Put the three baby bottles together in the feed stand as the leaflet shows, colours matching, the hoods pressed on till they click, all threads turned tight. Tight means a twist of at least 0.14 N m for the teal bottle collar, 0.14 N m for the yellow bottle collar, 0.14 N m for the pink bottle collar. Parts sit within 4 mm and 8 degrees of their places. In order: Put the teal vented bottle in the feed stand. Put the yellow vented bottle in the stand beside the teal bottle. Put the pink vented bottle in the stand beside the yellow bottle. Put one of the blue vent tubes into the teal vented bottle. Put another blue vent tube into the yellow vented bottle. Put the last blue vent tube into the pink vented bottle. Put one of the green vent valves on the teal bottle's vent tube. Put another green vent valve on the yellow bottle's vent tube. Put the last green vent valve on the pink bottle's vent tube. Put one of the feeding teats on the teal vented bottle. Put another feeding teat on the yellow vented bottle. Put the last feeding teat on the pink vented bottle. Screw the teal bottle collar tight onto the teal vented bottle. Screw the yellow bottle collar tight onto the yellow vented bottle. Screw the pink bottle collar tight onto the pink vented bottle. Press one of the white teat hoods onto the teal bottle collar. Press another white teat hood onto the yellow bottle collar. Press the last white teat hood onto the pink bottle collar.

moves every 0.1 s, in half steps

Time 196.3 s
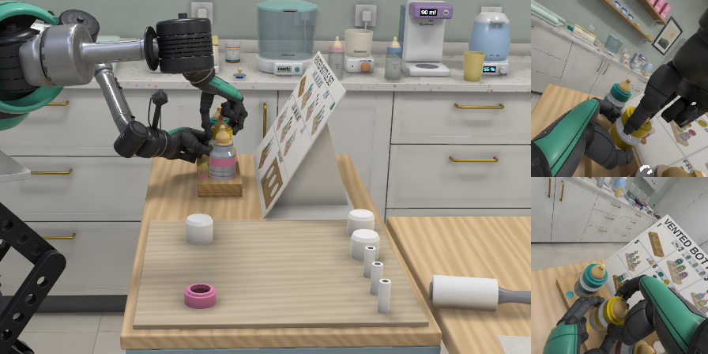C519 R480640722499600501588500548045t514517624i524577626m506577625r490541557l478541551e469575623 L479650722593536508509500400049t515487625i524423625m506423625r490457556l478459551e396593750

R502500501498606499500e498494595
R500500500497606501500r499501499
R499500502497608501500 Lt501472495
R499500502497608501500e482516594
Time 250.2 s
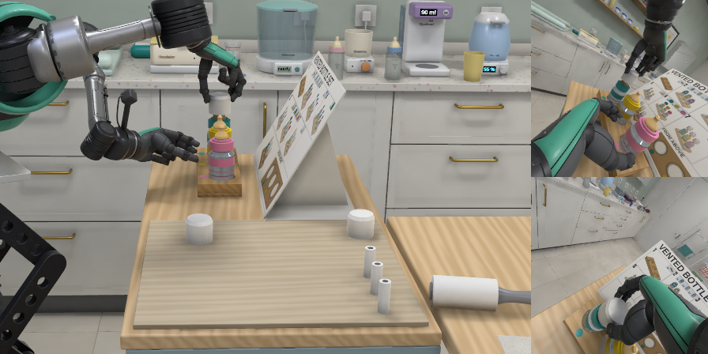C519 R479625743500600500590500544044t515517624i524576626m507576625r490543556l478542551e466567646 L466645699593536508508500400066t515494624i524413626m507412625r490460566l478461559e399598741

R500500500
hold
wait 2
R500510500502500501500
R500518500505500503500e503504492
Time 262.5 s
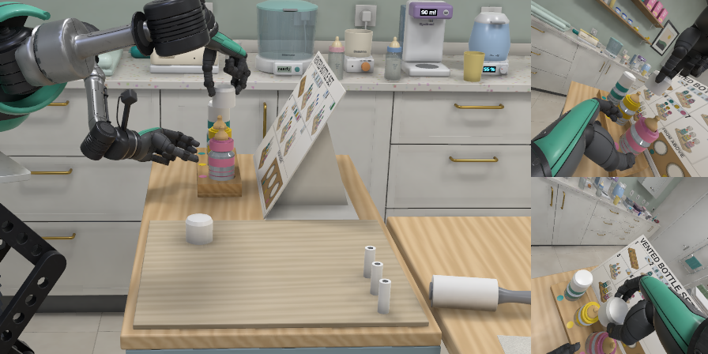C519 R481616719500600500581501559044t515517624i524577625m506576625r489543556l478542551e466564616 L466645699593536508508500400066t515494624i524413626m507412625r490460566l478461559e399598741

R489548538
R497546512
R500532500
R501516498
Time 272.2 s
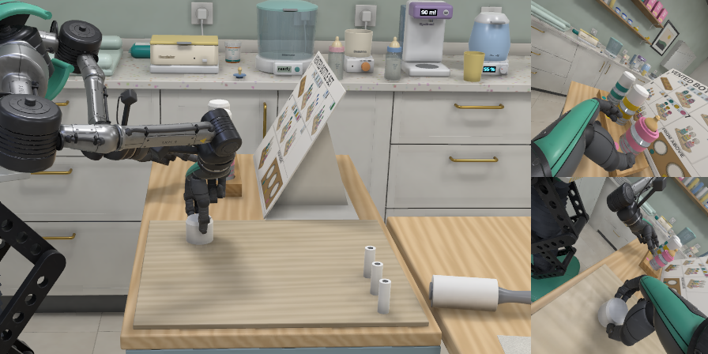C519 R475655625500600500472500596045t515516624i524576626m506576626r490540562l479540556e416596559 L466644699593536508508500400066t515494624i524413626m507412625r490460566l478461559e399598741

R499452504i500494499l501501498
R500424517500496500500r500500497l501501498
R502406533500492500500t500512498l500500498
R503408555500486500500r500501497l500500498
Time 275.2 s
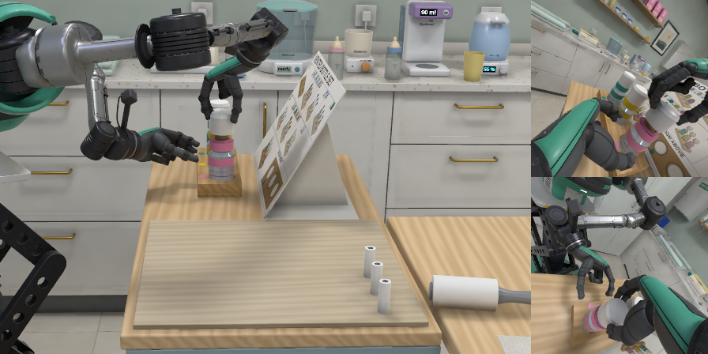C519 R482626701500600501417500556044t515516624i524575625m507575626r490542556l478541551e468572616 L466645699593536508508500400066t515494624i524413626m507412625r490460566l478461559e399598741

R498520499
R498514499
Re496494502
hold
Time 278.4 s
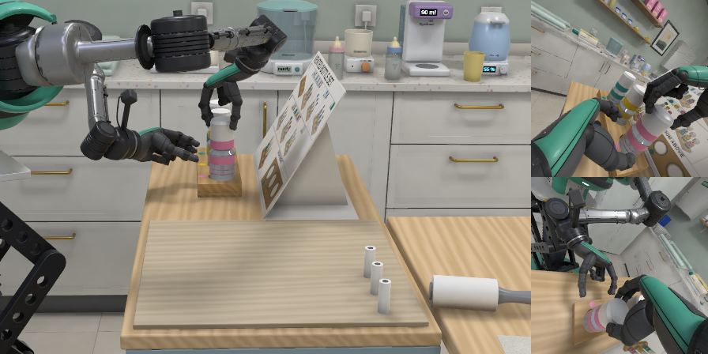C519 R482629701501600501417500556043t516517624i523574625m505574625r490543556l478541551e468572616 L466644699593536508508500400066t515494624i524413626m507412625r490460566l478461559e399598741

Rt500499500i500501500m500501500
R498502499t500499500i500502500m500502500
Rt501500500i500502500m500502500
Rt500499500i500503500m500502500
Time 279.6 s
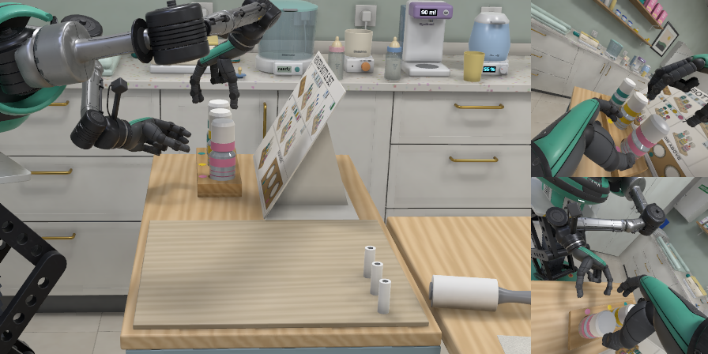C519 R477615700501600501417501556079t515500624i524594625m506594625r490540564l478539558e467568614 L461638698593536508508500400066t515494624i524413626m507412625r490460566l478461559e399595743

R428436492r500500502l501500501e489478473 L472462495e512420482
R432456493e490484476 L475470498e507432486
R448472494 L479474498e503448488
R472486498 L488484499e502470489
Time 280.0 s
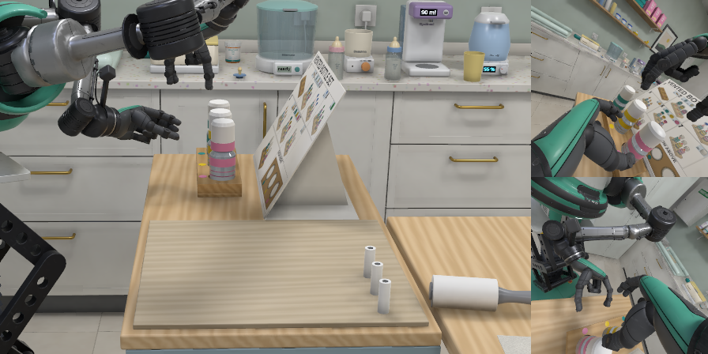C519 R465606699501600501417501556080t515499624i524594625m506594625r490540566l479539559e464564609 L456632698593535508508500400066t515494624i524413626m507412625r490460566l478461559e401581740

hold
hold
hold
hold
hold
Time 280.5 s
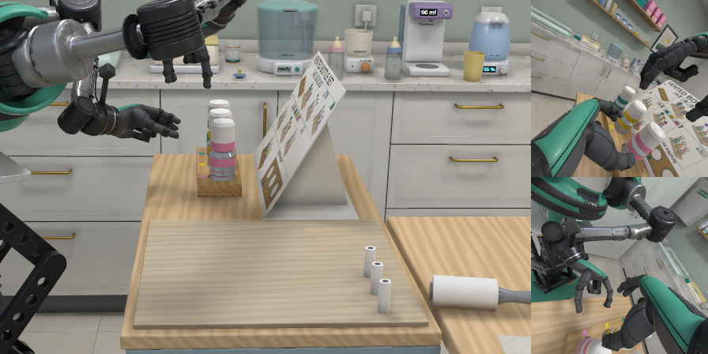C519 R464606699501600501417500556080t515499624i524594625m506594625r490540566l479539559e464564608 L456632698593536508508500400066t515494624i524413626m507412625r490460566l478461559e401579740

hold
hold
hold
hold
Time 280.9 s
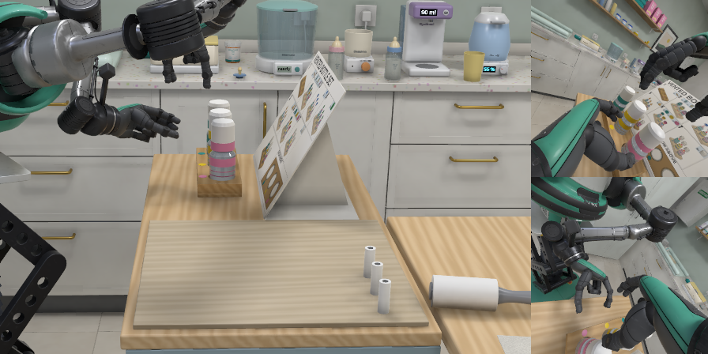C519 R464606699501600501417500556080t515499624i524594625m506594625r490540566l479539559e464564608 L456632698593536508508500400066t515494624i524413626m507412625r490460566l478461559e401579740

hold
hold
hold
hold
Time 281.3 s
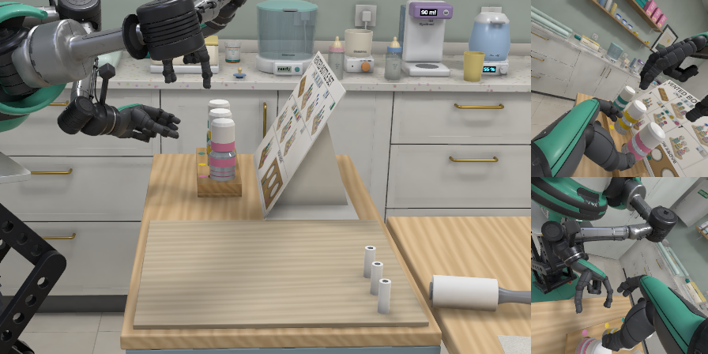C519 R464606699501600501417500556080t515499624i524594625m506594625r490540566l479539559e464564608 L456632698593536508508500400066t515494624i524413626m507412625r490460566l478461559e401579740

done
